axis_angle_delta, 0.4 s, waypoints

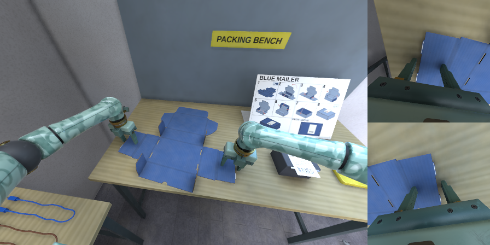R 466 -138 877, 1 10 -100, -12 -99 -10, 60. L 525 355 877, 0 -8 -100, -12 -99 8, 60. Base. Head 9 43. Camera 139 14 1406, 72 12 -68, 16 -99 0

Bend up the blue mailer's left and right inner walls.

right position: 0.1 0.8 0.2; rotation: 0.99 -0.05 -0.16 0.3
left position: -0.2 -0.8 0.1; rotation: -0.89 0.45 0.09 0.3
base: 0.0 0.0 0.0
